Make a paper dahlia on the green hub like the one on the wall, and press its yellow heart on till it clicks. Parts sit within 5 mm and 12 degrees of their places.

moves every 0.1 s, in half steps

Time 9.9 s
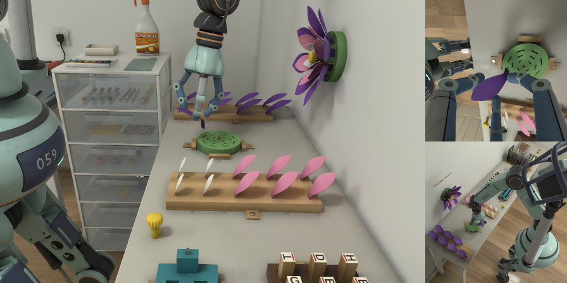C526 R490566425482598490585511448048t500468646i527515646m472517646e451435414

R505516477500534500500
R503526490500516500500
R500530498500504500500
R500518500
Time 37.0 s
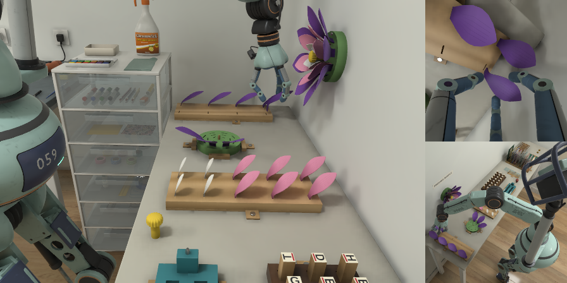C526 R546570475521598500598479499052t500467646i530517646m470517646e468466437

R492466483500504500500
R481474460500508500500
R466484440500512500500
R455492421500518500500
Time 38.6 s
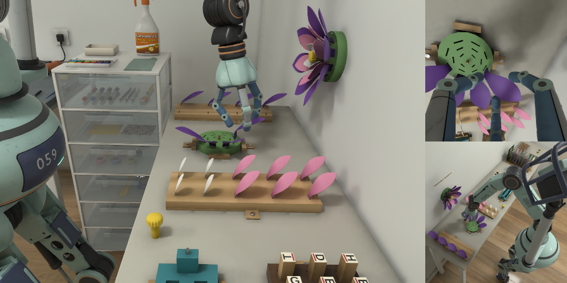C526 R518572424519598491591479463052t500467646i530517646m470517646e456439413

hold
R500500500
hold
hold
hold
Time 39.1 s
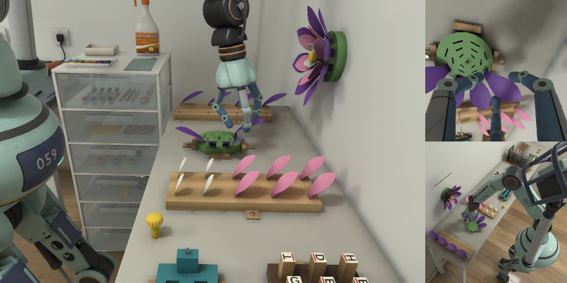C526 R518572424520598491591479463052t500467646i530517646m470517646e456440413

hold
hold
hold
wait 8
R498502500
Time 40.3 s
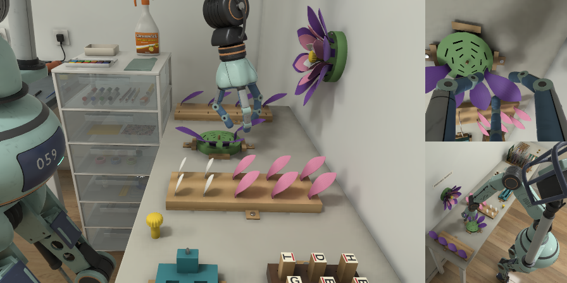C526 R517572424520598491591479463052t500467646i530517646m470517646e456440413

R498506498498500500500
R498508498
R500508500
R500510500
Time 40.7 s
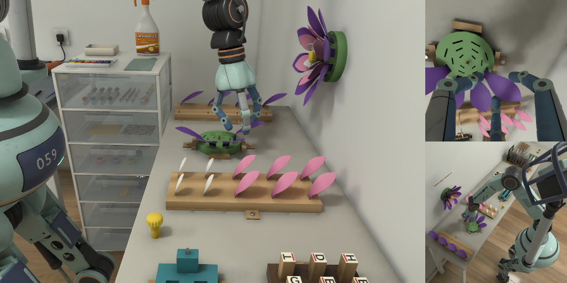C526 R517574423520598491591478463052t500467646i530517646m470517646e457441413

R500512500
R500512500
R500512500
R500512500
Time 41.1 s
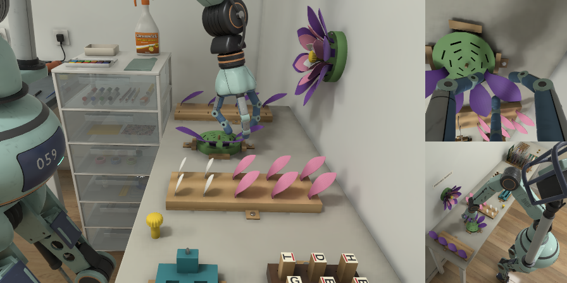C526 R517576423520598491591478463052t500467646i530517646m470517646e459442414

R500510500
hold
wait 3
Rm501500500
Rt500498500i500501500m499501500
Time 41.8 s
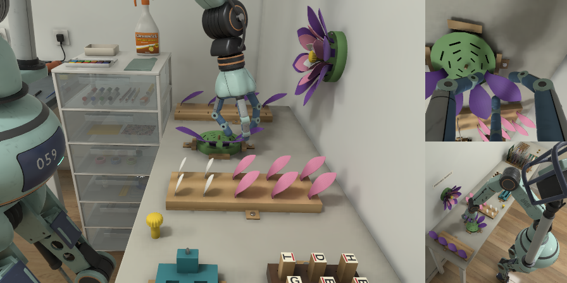C526 R517577423520598491591478464052t500467646i530517646m470517646e459443414

Rt500496500i502502500m498502500
Rt500496500i503502500m497502500
R500502500
hold
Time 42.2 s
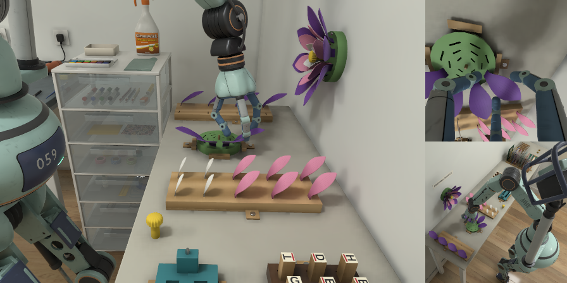C526 R517577423520598491591478464058t500463646i532518646m468519646e459443414

R500500500
R500498500
R500490500
R500470500
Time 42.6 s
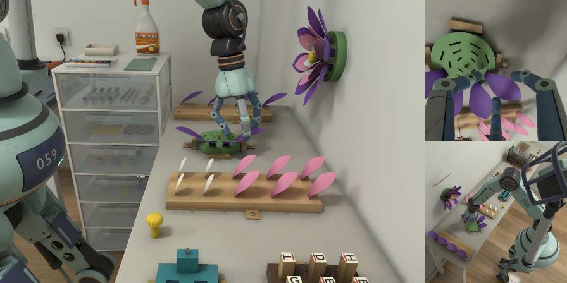C526 R517576423520598491591478463059t500462646i533519646m467519646e459443414

R498458502
R495462509
R487470524500496500500
R474478548500492500500
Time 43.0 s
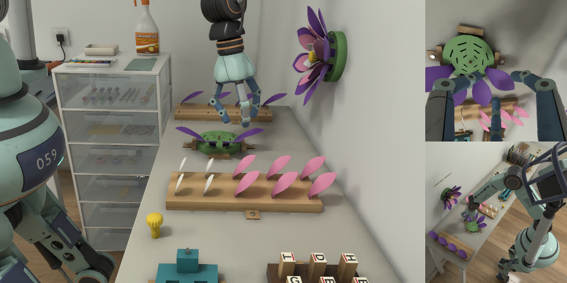C526 R516568426520598491591478465059t500462646i533519646m467519646e454437414

R461490572500488500500
R451496589500486500500
R448498598500484502500
R446500598502484502500
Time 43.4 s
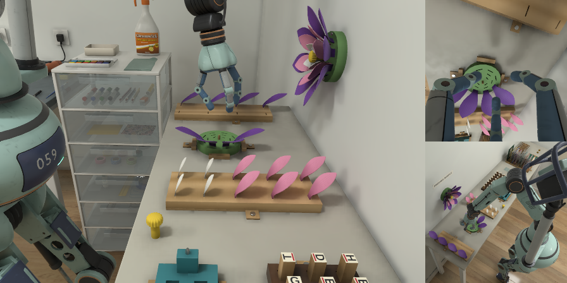C526 R506567444521598493594478474059t500462646i533519646m467519646e449435422

R446502596502486502500
R448500596502484500500
R447500600502484500500
R446500598502484502500
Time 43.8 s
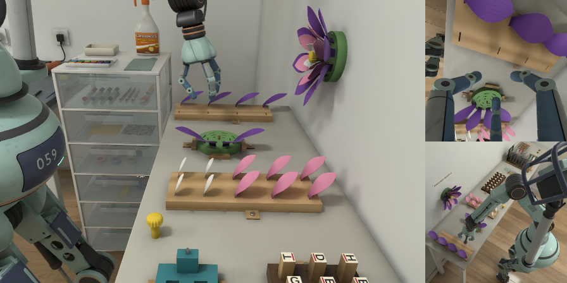C526 R494567466522598496596478485059t500462646i533519646m467519646e444435432

R448502596502484502500
R448502594502484502500
R455506583500486502500
R466510563500490500500
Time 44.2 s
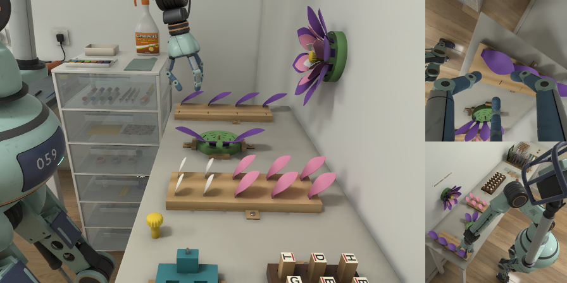C526 R483567486521598498598479497059t500462646i533519646m467519646e439438442

R479516539502494500500
R490524517
R498522502
R502512500
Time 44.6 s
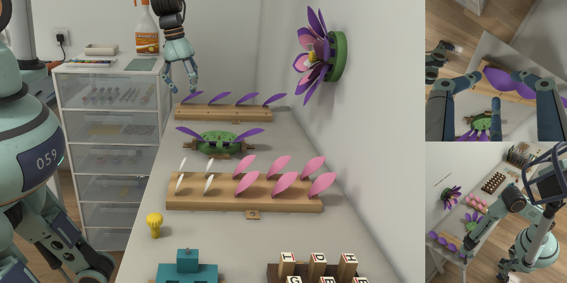C526 R480572491521598500598479499059t500462646i533519646m467519646e439441447

hold
hold
hold
hold
R498508498
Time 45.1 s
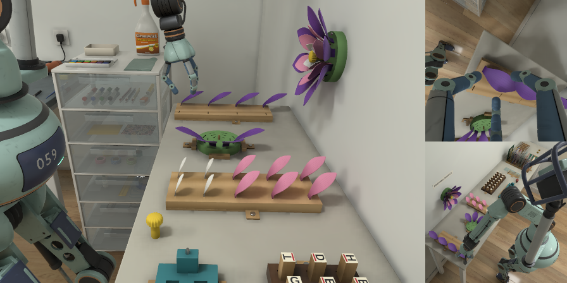C526 R480572491521598500598479499059t500462646i533519646m467519646e439441447

R496518497498498502500
R496522499
R498520500
R500514500
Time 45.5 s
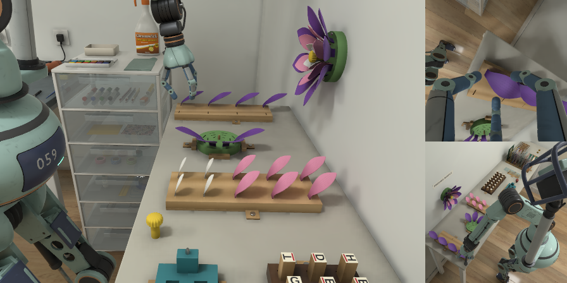C526 R479577491520598499598480500059t500462646i533519646m467519646e441443449

R500510500t500505500i496498500m504498500
R500506500
R500504500t500505500i496498500m504498500
Rt500501500i499499500m501500500
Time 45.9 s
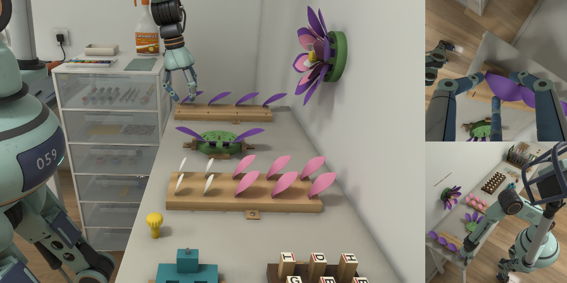C526 R480578491520598499598480500052t500468646i530517647m470517647e441444449

R502500500i499499500m501499500
hold
hold
R502500500
hold
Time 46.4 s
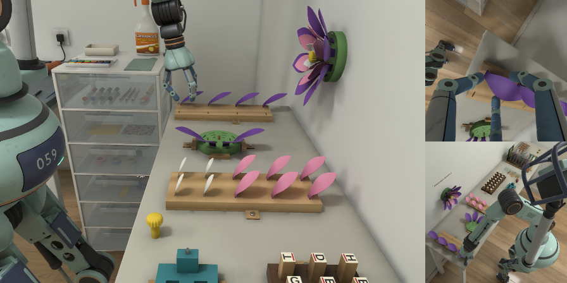C526 R480578491520598499598480500052t500467646i530517647m470517647e441444449

R502498500
R500496500
R500494500
R500492500t500501500i497500500m502499500
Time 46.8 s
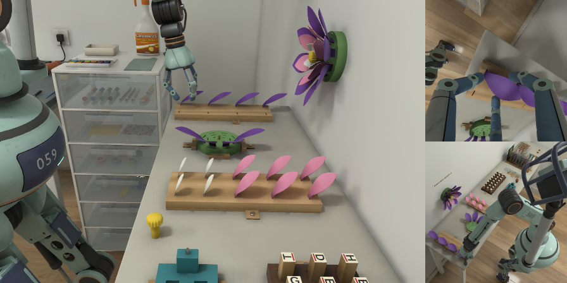C526 R480577491520598499598480500052t500467646i530516647m470517647e441444449

R500490500
R500490500
R500492500i498499499
hold
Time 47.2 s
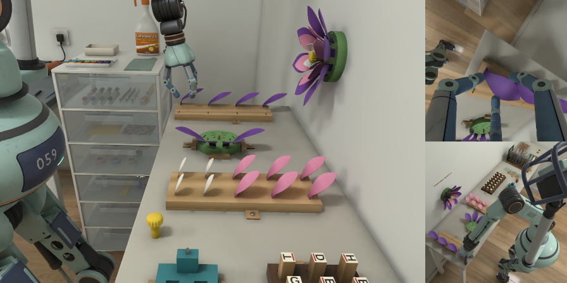C526 R480575491520598499598480500050t500468646i529517647m470516647e441443448

hold
hold
R500480500
R500460498i499500500
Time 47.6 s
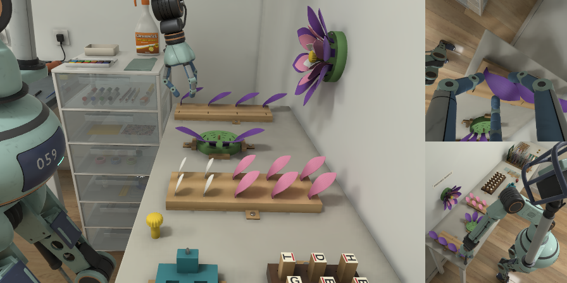C526 R480573491520598499598480500050t500468646i529516646m470516647e440441447

R507460489500498500500
R517468476500494500500
R532480451500490500500
R547488427500486498500
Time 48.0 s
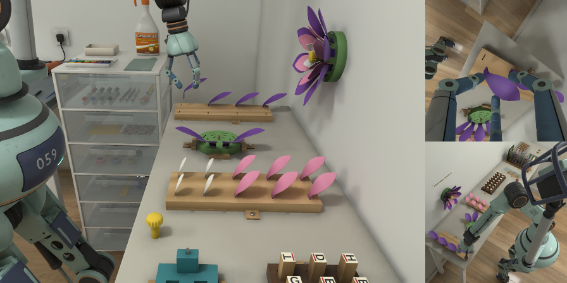C526 R484566485520598500598480504050t500468646i529516646m470516647e439436441

R561494409500482498500
R564498405500482500500
R564500403500480500500
R565500400500480498500
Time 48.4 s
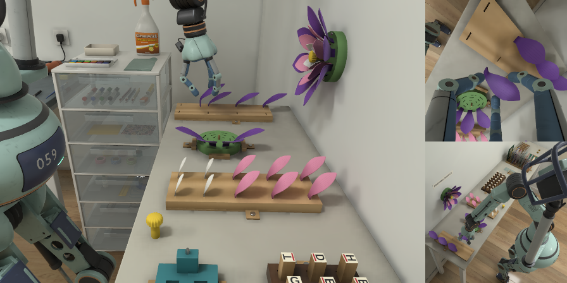C526 R497565465520598504596479518050t500468646i529516646m470516647e444434428

R565498400500480498500
R566500402498480498500
R561502409498482498500
R555504416500482500500
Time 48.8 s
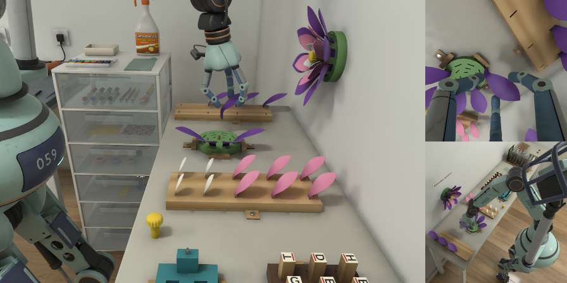C526 R512565444520598507593478531050t500468646i529516646m470516647e450435417

R539510442500486500500
R522520465498492498500
R510528485
R504530497
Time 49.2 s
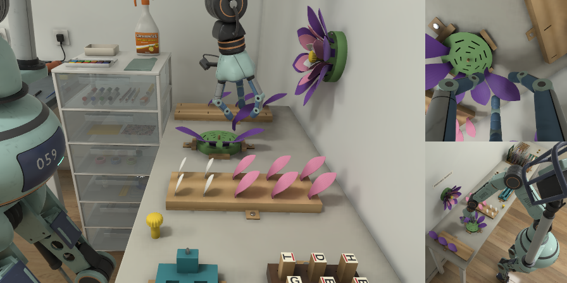C526 R518569435520598509590478538050t500468646i529516646m471516647e455438413

R500520500500500500500
R500506500
hold
hold
hold
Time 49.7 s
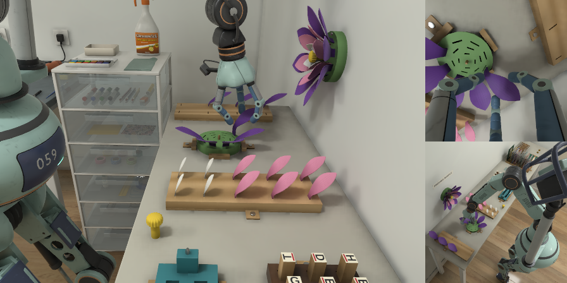C526 R518572435520598509590478538050t500468646i529516646m471516647e456440413

R498502500496498499500
R498502500492498499500
R498504500
R500508500
